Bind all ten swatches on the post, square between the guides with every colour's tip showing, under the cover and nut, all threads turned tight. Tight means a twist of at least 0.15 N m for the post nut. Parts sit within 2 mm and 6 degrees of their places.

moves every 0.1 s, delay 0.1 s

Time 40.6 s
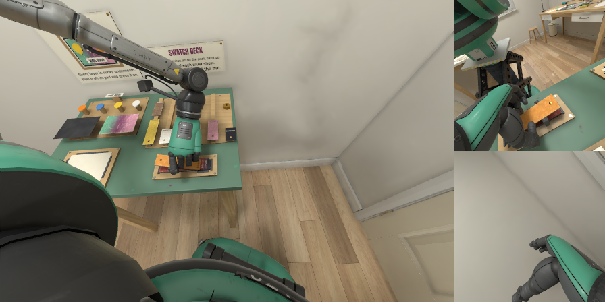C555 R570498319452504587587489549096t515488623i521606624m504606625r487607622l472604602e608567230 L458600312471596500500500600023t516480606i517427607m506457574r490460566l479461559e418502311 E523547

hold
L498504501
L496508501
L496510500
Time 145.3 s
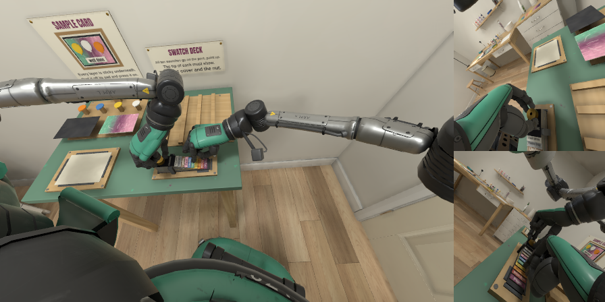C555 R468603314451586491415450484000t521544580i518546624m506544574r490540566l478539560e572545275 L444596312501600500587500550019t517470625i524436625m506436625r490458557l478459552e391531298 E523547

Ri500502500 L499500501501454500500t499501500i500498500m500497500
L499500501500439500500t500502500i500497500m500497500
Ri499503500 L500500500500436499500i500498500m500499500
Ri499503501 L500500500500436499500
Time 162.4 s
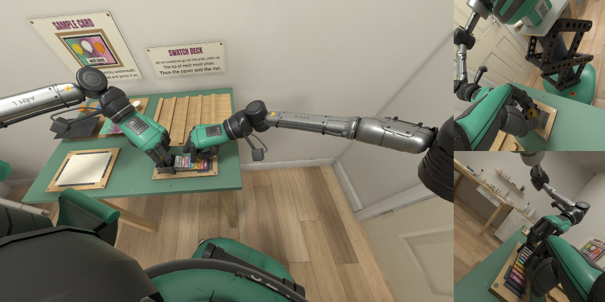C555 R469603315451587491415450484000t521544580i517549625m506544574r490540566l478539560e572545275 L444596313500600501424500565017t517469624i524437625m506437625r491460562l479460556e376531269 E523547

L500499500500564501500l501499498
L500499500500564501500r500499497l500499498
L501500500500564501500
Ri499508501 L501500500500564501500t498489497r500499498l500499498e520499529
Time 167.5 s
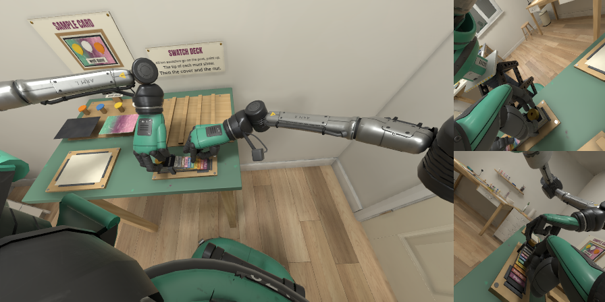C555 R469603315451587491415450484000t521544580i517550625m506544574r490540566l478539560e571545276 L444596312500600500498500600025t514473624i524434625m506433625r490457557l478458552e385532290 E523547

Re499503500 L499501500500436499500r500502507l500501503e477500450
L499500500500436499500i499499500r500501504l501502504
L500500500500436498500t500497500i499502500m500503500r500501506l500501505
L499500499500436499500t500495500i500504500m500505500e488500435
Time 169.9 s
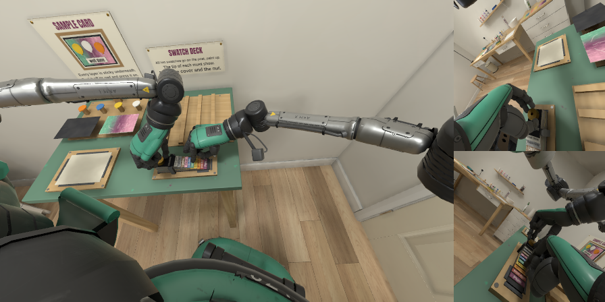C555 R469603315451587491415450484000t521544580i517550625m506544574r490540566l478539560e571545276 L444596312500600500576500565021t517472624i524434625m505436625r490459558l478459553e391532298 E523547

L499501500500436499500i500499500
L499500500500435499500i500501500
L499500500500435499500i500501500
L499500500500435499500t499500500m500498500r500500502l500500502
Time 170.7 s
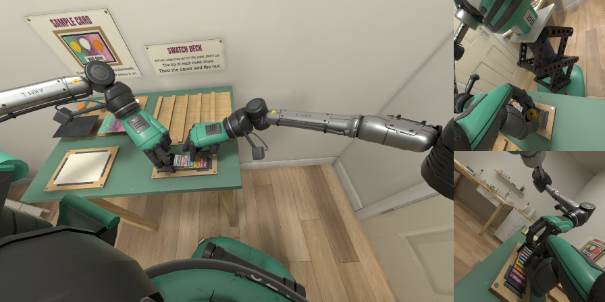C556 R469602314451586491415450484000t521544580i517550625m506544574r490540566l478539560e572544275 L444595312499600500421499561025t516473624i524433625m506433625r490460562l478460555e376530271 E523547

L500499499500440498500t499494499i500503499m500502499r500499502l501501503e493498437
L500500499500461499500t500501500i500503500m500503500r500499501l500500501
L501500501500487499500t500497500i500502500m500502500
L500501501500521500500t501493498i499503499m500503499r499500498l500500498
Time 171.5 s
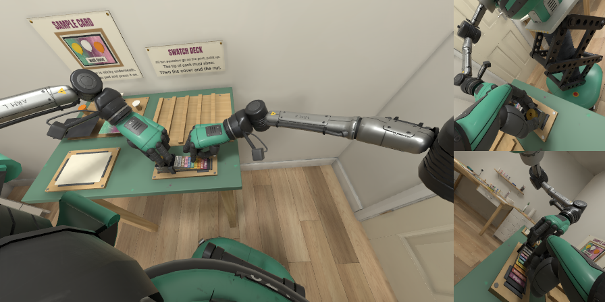C555 R469603315451587491415450484000t521544580i517549625m506544574r490540566l478539560e572545275 L444596312500600500418500557018t518470624i523437624m506436624r490460563l479461557e375531263 E523547

Ri498509502 L501499501500564500500t496492498i500503500r500500497l500500498
L501499501500563501500t496491497i500504499m500504498r500500497l500500498
L501500500500563501500m500503499l500500498e522501542
L501500500500564501500t496490497i499506498m500504499r500499497l500499498
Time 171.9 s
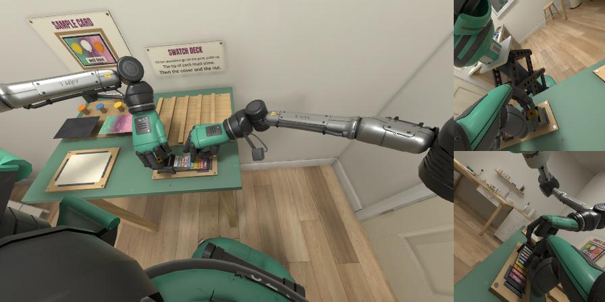C555 R469603314451587491415450484000t521544580i517550625m506544574r490540566l478539560e572545275 L444596312500600501491499600018t517470624i524437625m506437624r490460560l479460554e382531284 E523547

L500499500500564501500i499505499l500499498
Ri499507501 L499500499500564502500
L499500500500559501500
L500499500500538501500r500499499l500499499e506496508
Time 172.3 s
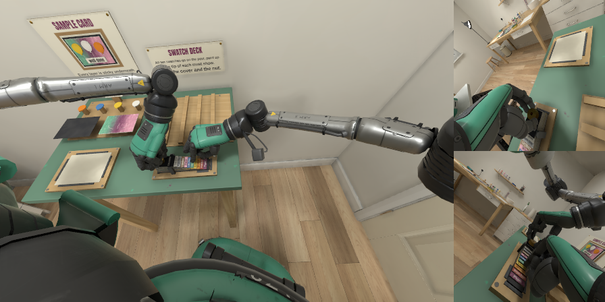C555 R469603315451587491415450484000t521544580i517550625m506544574r490540566l478539560e571545275 L444596312500600500571499570018t516470624i523436625m506437624r490459557l479460552e390532296 E523547

L499499500500516501500
hold
Lr499499499
hold
Lt499493498i500504499m500503499
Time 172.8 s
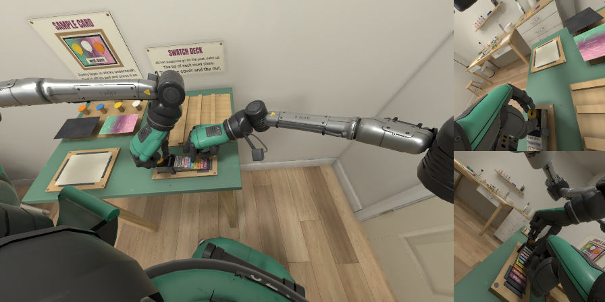C555 R469603315451586491415450484000t521544580i517550625m506544574r490540566l478539560e571545275 L444596312500600500586500551018t515470624i523437625m506437625r490458556l478459551e392531298 E523547

L500500500500503500500t500498500i500501500m500501500r501500500
L500500500500501500500t500501500i500499500m500499500
L499500500500480499500t500501500i500499500m500498500
L499500500500454499500t500502500i500498500m500498500
L499500501500439499500m500498500
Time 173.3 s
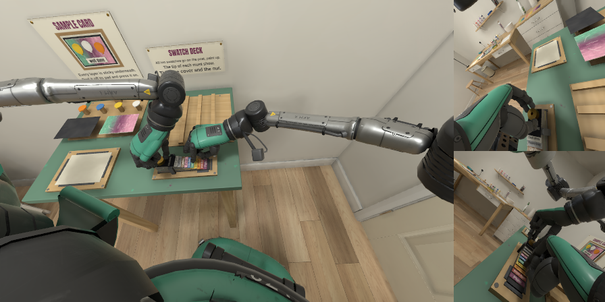C555 R469603315451587491415450484000t521544580i517550625m506544574r490540566l478539560e571545276 L444596312500600500582500558021t515471624i524435625m506436625r491458556l478458551e391531298 E523547

L499500501500436499500
L499500500500436499500t500501500i500499500r499501502l500501501
L499500500500436499500i500499500m500499500r500503503l501503503
L499500500500436499500t500501500m500499500r500501506l500502505
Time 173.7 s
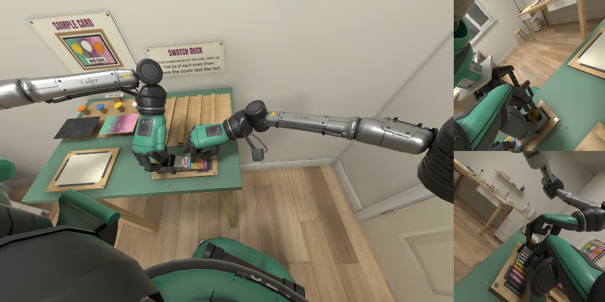C555 R469603315451586491415450484000t521544580i517550625m506544574r490540566l478539560e572545275 L444596312500600501498499600024t515473624i524434626m506434625r490458557l478459552e383532286 E523547

Ri498508501 L499500500500436499500r500501504e477499451
L499500500500436499500t500501500m500499500l500500502e478501443
L500500499500436498500t500498500i500503500m500502500r499500505l501500504
L500500499500436498500t500496500i500506500m500504500e488499435
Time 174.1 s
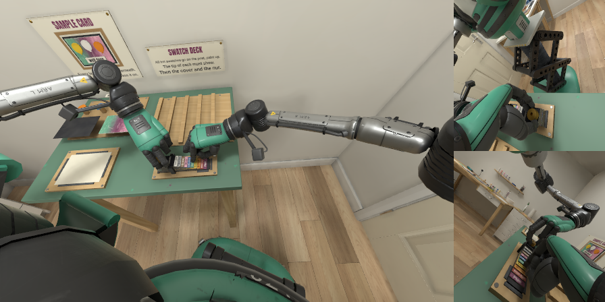C555 R469603314451586491415450484000t521544580i517550625m506544574r490540566l478539560e572545275 L444596312499600500428499569025t515473624i524433626m506433625r490460562l478461556e377531271 E523547

L500501499500440499500
L500500500501460499500t500501500i500505499m500504500r500500501l500500501
L500499500501487499500t501496499i499502499m500501499e501501486
L500500501501522500500t502488497i499505498m500504498r500500498l500500498
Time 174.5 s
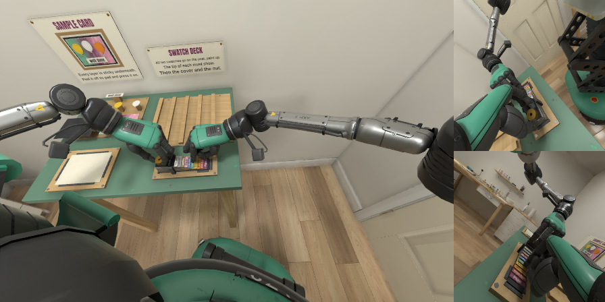C555 R469603315451587491415450484000t521544580i517550625m506544574r490540566l478539560e572545276 L444596313500600500400500499020t514472624i524438626m506436625r490460566l479461559e373530250 E523547

L499500501500547500500t503481494i498507497m500507496r500500497
L500500501500560500500t502481494i499509497m500508497l501500497
Ri498509502 L500500501500563500500t499482494i498510497r500500497l501499497
L501500501500564501500t495483494r500500497
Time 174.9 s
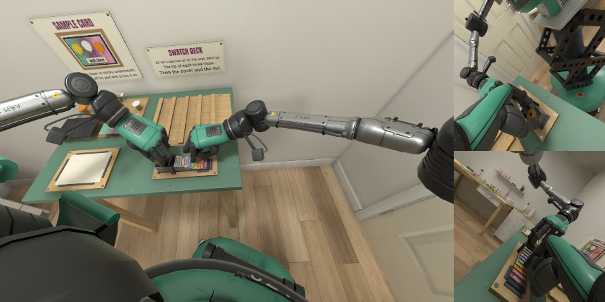C555 R469603315451587491415450484000t521544580i517549625m506544574r490540566l478539560e572545275 L444596312500600500412500547016t519469624i524438625m506437624r490460564l479461557e375531263 E523547

L501499501500564501500l501499498
L501499501500564501500t490484494i499509497r500500497l500500498
Ri499508501 L502499501500564501500
L503499501500564500500t488485495i499507498m500508497r500499497l500500498e522500536
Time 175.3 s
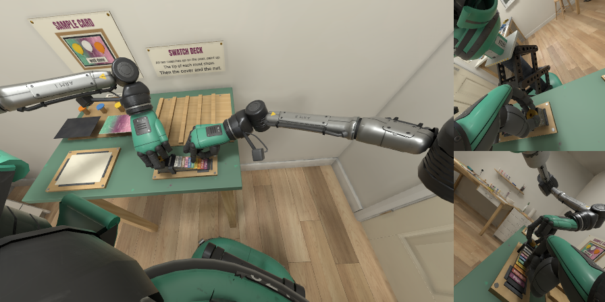C555 R469603315451587491415450484000t521544580i517549625m506544574r490540566l478539560e572545275 L444596312500600500480500598013t523467623i523440625m506438624r490460561l479460554e382532284 E523547

L504499501500564500500t486488496i499505499l500499498
Ri498510502 L504499500500564501500t493488496i499506498r500499498
Ri498511502 L505499498500560501500
L505499498500540501500t492493497i499505498m499509497r500499499l500499499
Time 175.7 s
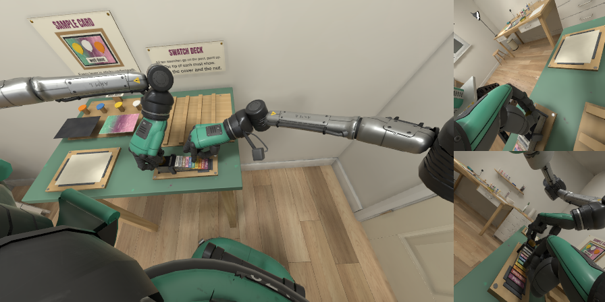C555 R469603315451587491415450484000t521544580i517548625m506544574r490540566l478539560e572545275 L443597313500600500562500578001t525457621i523445624m507438624r490459558l478459552e390532295 E523547

Ri498511502 L505499498500517500500
Ri498511502 L504499498500504500500
Lt490500501r499499499
Lt490501502i500505499m500506498
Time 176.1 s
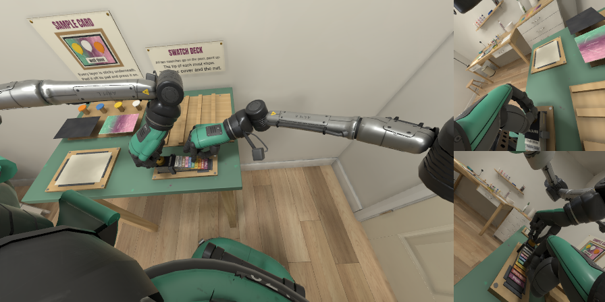C555 R469603315451587491415450484000t521544580i517549625m506544574r490540566l478539560e572545275 L444596312500600500585500552000t527452618i523444624m506440624r490458557l478458551e392532297 E523547

Ri498512502 Lt493503502
L504499498500504499500t492508503i500501500m500503499r500500502l500501501
L504499499500502499500t491516505i500495500m501497500r500501504l501503503
L504500499500482499500t490522506i500490501m501493501r500501506l501502507
L503500499500459499500t490523506r500501504e497497496
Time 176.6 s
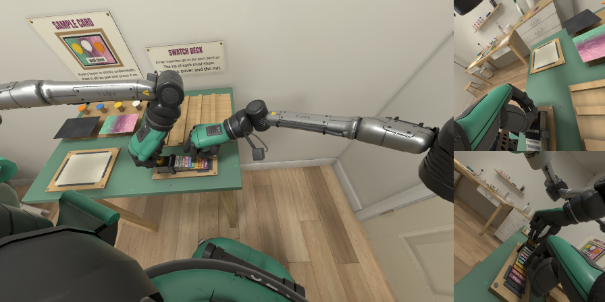C555 R469603315451587491415450484000t521544580i517549625m506544574r490540566l478539560e572545275 L444596312500600500586500550000t528453619i523442625m506439625r490458558l478460552e391532298 E523547

Ri498512502 L502502499499445499500t487524505i500494500m500495500
L501503499500442499500t486519503m500498500r500500502l500500502
L499501500500441499500t493505500i500499500
L498500500500441499500t499491499i500503500m500503500r500501504l500500502
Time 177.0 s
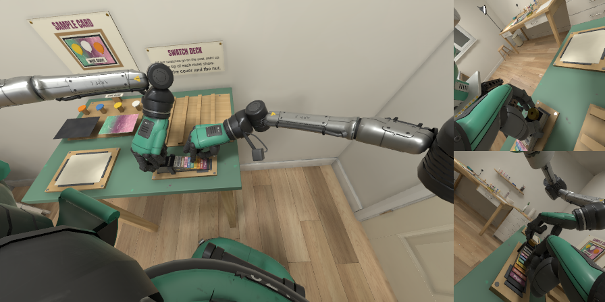C555 R469603315451587491415450484000t521544580i517551625m506544574r490540566l478539560e571545275 L444596312500600500537500593031t516478625i523433625m507432625r490459562l478461558e388532294 E523547

Ri498509501 L498500500500441499500i500504500m500505500
L498500500500445499500i500505500m500506500
L499500500500464499500t501495500i500505500m500506500l501500500
L499500500500489499500t501496499i500502499m500502499
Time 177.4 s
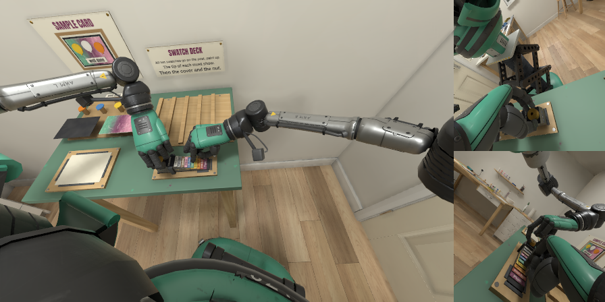C555 R469603315451587491415450484000t521544580i517551625m506544574r490540566l478539560e572545275 L444596313499600500459500591020t514471624i524436625m507436626r490460566l478461560e380531281 E523547

L500501500500519499500t502486496i499506498m499506497r500500497l501500498
L500501501500541500500t503476491i498509496m499510494l501500497
L500500501500552501500t503474490i498511496m499511494r500500497
Ri498509501 L500500500500555501500t501474490i498513495m500511495r500500497l501500497
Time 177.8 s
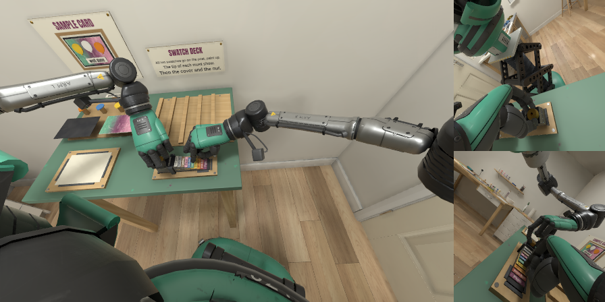C555 R469603315451587491415450484000t521544580i517550625m506544574r490540566l478539560e572545275 L444596313500600500481500598016t518469624i523436625m506438624r490460564l479461558e383532287 E523547

L499499499500556501500t497476491i498515495r500500497e519499529
L498499499500552501500t494476491m501510496l500500498
L497499500500534501500t491476491m501508497r500500497l500500498
Ri499508501
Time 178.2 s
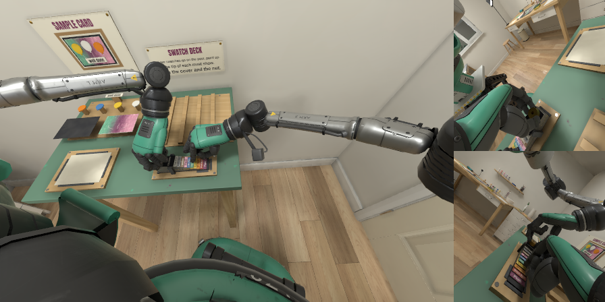C555 R469603315451586491415450484000t521544580i517551625m506544574r490540566l478539560e571545275 L445596312500600500545500589015t520468624i523435625m505441624r490460561l479461555e389532295 E523547

Ri499507501 Lt493475490m500505498r500499497l500499498
hold
Ri499507501 Lt501478492m500503498r500499498l500499498
hold
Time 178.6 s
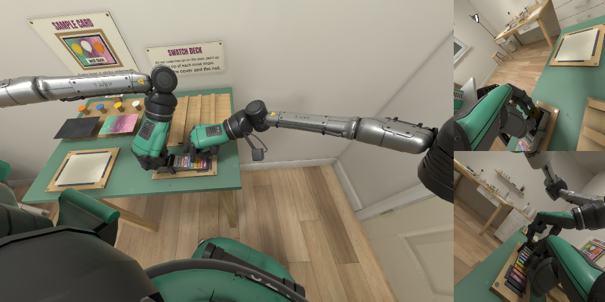C555 R469603315451586491415450484000t521544580i517551625m506544574r490540566l478539560e571545276 L445596312500600500556500583013t511467623i523436625m505443624r490460558l478460553e390532296 E523547

Lt503479492i499515495r500499499l500499498
Ri499506501 Lt508482494i499516495m501504498
Lt510484495m500503499r500499499
L496500503500500500500t509487496i498513496
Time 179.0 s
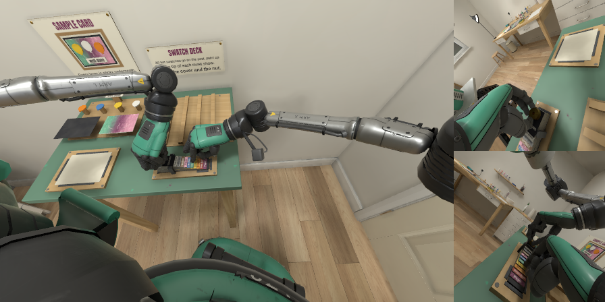C555 R469603315451586491415450484000t521544580i517550625m506544574r490540566l478539560e571545276 L445596312500600500556500583008t507464622i524437625m506444623r490459557l478459551e390532296 E523547

L496500503501502500500t503494499i499505499m500501500
L496500503501503500500t499500500i499499500m500499500r500500501
L496500503501486500500t500501500i500499500m500498500
L497500502500462500500t501501499i500498499m500498499
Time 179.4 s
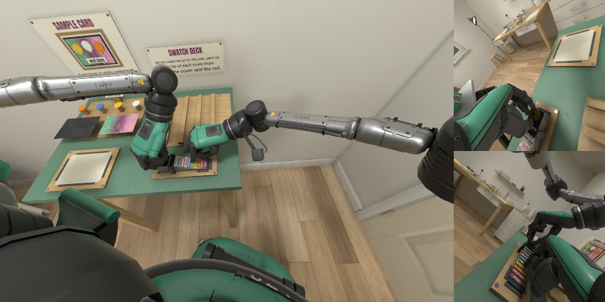C555 R469603315451586491415450484000t521544580i517550625m506544574r490540566l478539560e571545276 L445596312500600500558500581011t505466623i524436626m506442624r490458557l478459551e390532296 E523547

L498501502500446499500t502501499i500497499m500498499
L498501502500442499500t511502502i500502500m501498501r500501507l501502507
L498500501500441499500t511503503m501497502r500501509l501502509
L498500500500443499500
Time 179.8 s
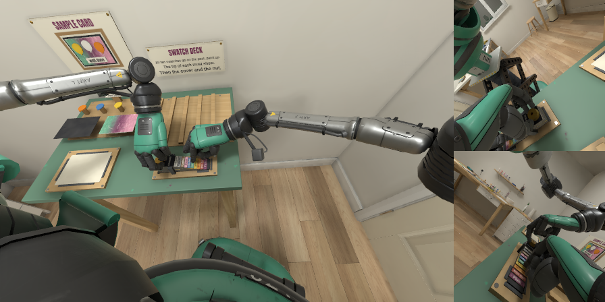C555 R469603314451586491415450484000t521544580i517549625m506544574r490540566l478539560e572545275 L444596313500600500491500600018t509469623i524435625m506438625r490459561l479460554e385532289 E523547

L498500500500459499500t504497500i499500500m500501500
Lt501486496i499504499m500506498r500500499l500500499
L500500501500512500500t501476492i499508497m499511495r500500497l500500497
Ri499508502 L501500501500537500500t500479493
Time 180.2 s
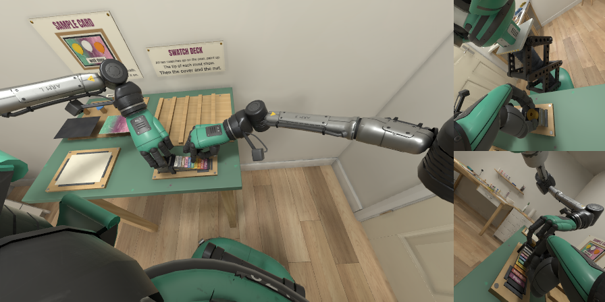C555 R469603315451587491415450484000t521544580i517549625m506544574r490540566l478539560e572545276 L444596313500600501454499589018t514470624i524437625m506437626r490459564l479461558e380531279 E523547

L501500500500551501500t500478493i499508498r500500497l501500497
L501499500500554501500t500477491i498509497m500511495r500500497
L500499499500555501500t499475490i498511496l501499498e519499530
L499499499499554501500t496474490i498514496m500511496r500500497l500500498
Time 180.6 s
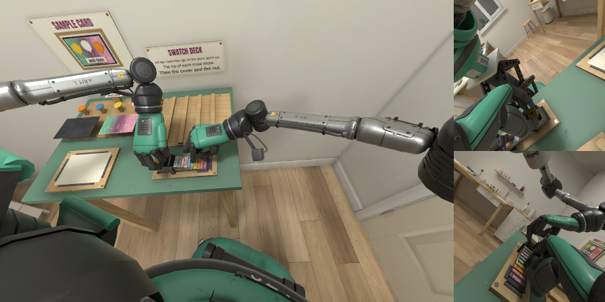C555 R469603314451586491415450484000t521544580i517550625m506544574r490540566l478539560e571545275 L444596312501600501515499599016t518469624i524436625m505439624r491460561l479461555e385532289 E523547

Ri499506501 L497499500500538501500t497474490i498515495m500508496l500500498
L496499500500518501500i498517495m500507497r499500497l500500498
Lt505480493m501505498l500499498
Lt511487496i499512496r500499498
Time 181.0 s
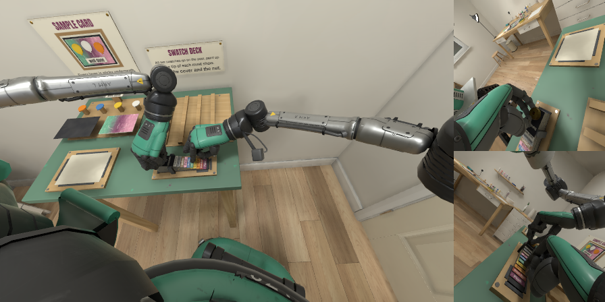C555 R469603315451587491415450484000t521544580i517550625m506544574r490540566l478539560e571545276 L445596312500600500556500583000t505455619i524439625m506444623r490460558l479460552e390532296 E523547

Lt511494499i499509497m500504499l500499499
Lt510496500i499507498r500499499
Ri498507501 L498502504501495500500t510500501i499505499m499501500r500500501l500500501
L498501504501489500500t509505503i499503500m500499501r500500504
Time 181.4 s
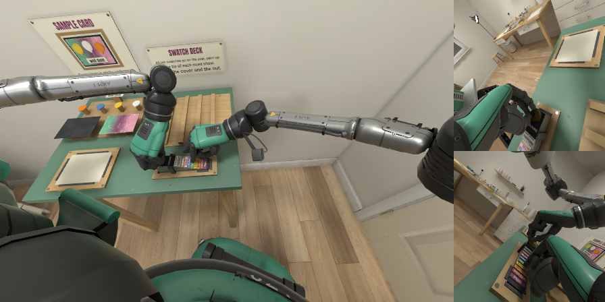C555 R469603315451587491415450484000t521544580i517550625m506544574r490540566l478539560e571545276 L445596312500600500556500583000t506455620i524439625m506444623r490459557l478459552e389532296 E523547

L498500504500489500500t507516504i500495500m500490501r500501508l500501505
L498499505t507514505i500498500m500495501l500501504
L498492504t509520505i500495500m500492501
L498485502t511524503i500491500m500491501r500500502l500500502
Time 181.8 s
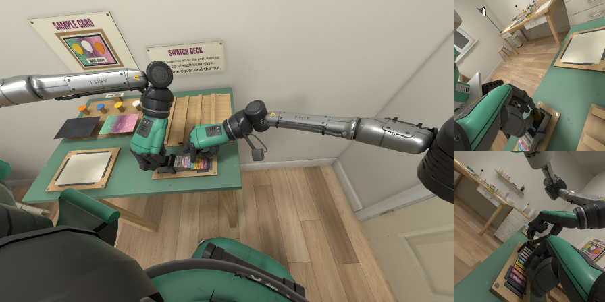C555 R469603314451586491415450484000t521544580i517549625m506544574r490540566l478539560e571545276 L444594312500600500547500588016t511467624i524436625m506437625r490460565l478460556e389531295 E523547

R500497500 L494476502501492500500t506523501i500486500m500486500
R501490499 L489469504501483500500t501513500i500487500m500487500l500500502
R504477499 L483473507500473500500t498504500
R508463500500499500500i499502500 L479482508499467500500l501501502
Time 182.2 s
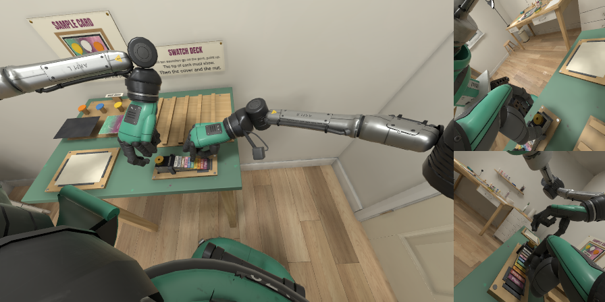C555 R469601314451587491415450484000t521544580i517551626m506544574r490540566l478539560e572544275 L442584313500600501533499594050t517487625i524422626m506423625r490460566l478460558e386530291 E523547

R518458501i500498499 L476490509500463500500
R526461501i500497499 L475493509500463500500
R531469501i500499500 L476494509500465500500
R530476501 L477494509500469500500
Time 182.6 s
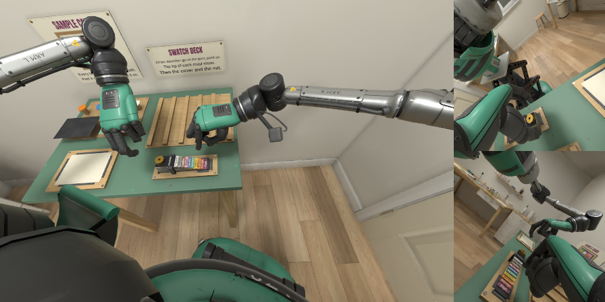C555 R477585315451587491415450483000t521544580i517546624m506544574r490540566l478539560e580534274 L432580317500600500483500599051t515486625i524421626m506421625r490460566l479461560e381530281 E523547

R524484501 L481495508500477500500
R516490501 L486496506500486500500
R508495500 L493498503500493500500
hold
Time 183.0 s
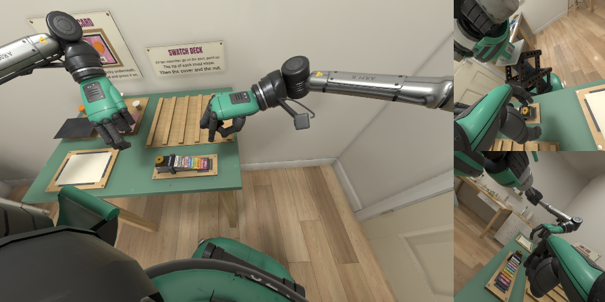C555 R486579315451587491415450484000t521544580i517548625m506544574r490540566l478539560e587530270 L425578320500600500455500590051t515486625i524421626m506421625r490460566l479461560e377530273 E523547

R500500500
hold
hold
hold
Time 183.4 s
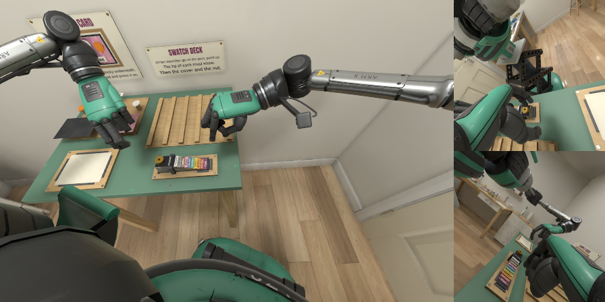C555 R486579315451587490415450484000t521544580i517548625m506544574r490540566l478539560e587530270 L425578320500600500454500589051t515486625i524421626m506421625r490460566l479461560e377530273 E523547

hold
hold
hold
hold
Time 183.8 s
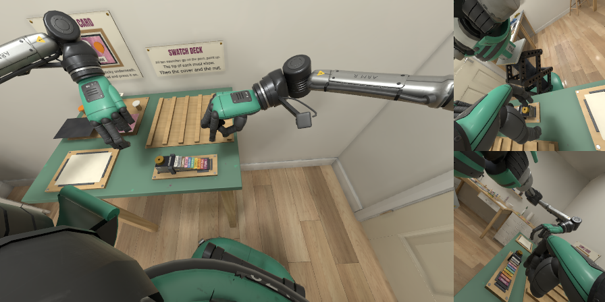C555 R486579315451587490415450484000t521544580i517548625m506544574r490540566l478539560e587530270 L425578320500600500455500589051t515486625i524421626m506421625r490460566l479461560e377530273 E523547

done
